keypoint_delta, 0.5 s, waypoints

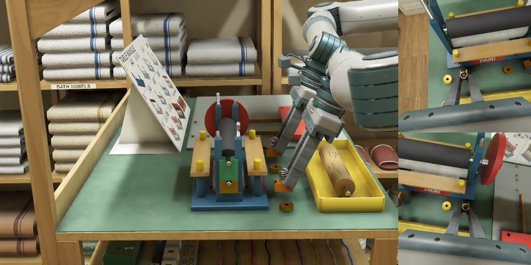R 183 457 1289, -42 91 1, 3 0 100, 22. L 175 457 1080, -42 91 2, 4 0 100, 22. Base. Camera 504, -1 31 95, 100 4 0

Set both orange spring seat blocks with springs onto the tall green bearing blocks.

R486329501501500521500500478 L485328497500500477502500520 B500500500
